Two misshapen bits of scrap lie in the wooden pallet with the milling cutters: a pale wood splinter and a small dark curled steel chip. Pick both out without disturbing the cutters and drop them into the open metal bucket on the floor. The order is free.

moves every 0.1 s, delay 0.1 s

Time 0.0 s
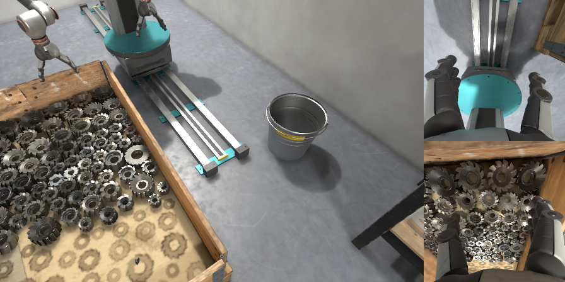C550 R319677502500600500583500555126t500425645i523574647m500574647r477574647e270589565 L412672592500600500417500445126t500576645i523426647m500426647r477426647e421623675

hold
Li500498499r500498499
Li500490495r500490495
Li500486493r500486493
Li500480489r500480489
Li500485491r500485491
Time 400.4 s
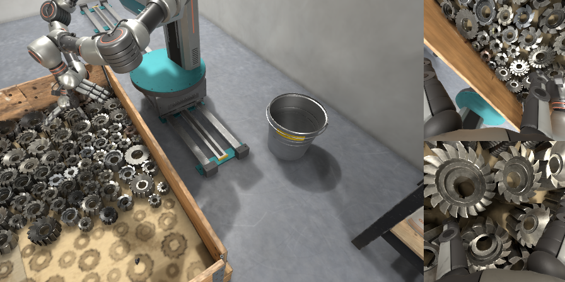C550 R319732474488589457414469459126t500424645i523603628m500603628r477603628e304643573 L367677453528596498407527524126t500576645i523397628m500397628r477397628e429603423

hold
hold
hold
R500501500
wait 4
L502507502
R500500500 L503514505
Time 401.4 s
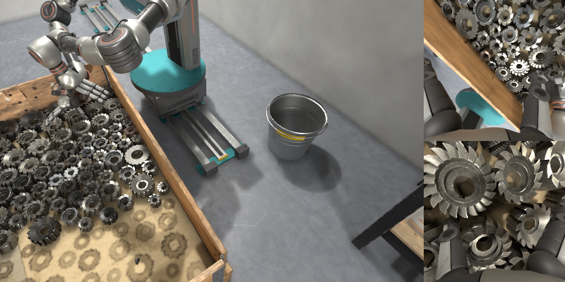C550 R319732474489589457414469459126t500424645i523603628m500603628r477603628e304643573 L367677453528596498407527524126t500576645i523397628m500396628r477397628e429604423

L504522509
L504527511
L504530512501499500500
L503531512
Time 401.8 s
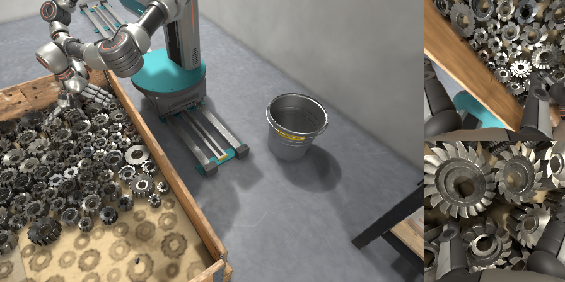C550 R319732474489589457414469459126t500424645i523603628m500603628r477603628e304643573 L369688457528596499407528524126t500576645i523397628m500397628r477397628e428610424

L501531513
L500530513e492515507
L498530513
L497529513
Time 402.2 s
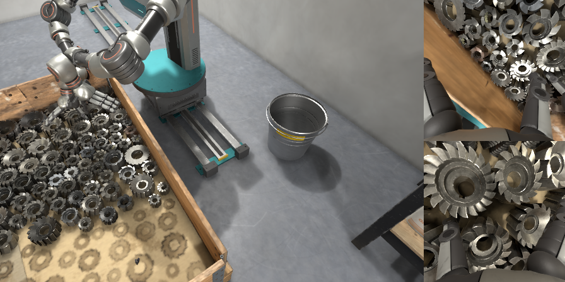C550 R320732474488589457414469459126t500424645i523603628m500603628r477603628e304644573 L369700462528596500407528523126t500576645i523397628m500397628r477397628e426616426

L497526511501499500500
L496522510
L496517507
L498511505
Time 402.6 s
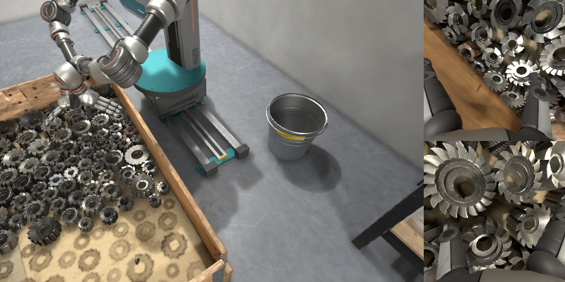C550 R319732474488589457414469459126t500424645i523603628m500603628r477603628e304644573 L367712467529596501407528523126t500576645i523397628m500397628r477397628e421624431

L499506503
hold
hold
hold
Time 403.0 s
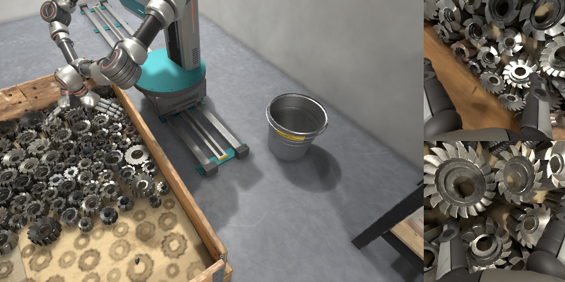C550 R319732474488589457414469459126t500424645i523603628m500603628r477603628e304644573 L367715468529596501407528523126t500576645i523397628m500397628r477397628e421625432

L495501506
L490503513
L488504517
L487505518
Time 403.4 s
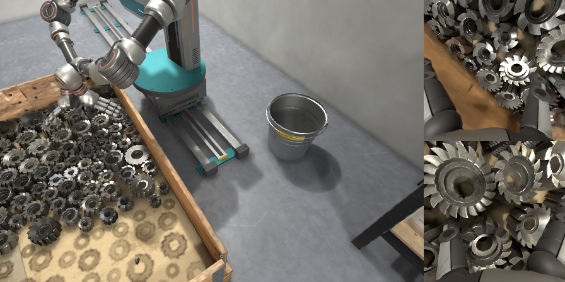C550 R319732474488589457414469459126t500424645i523603628m500603628r477603628e304644573 L363716473529596501407528523126t500576645i523397628m500397628r477397628e417627435

L488507516
L491508514
L495510508
L498513502
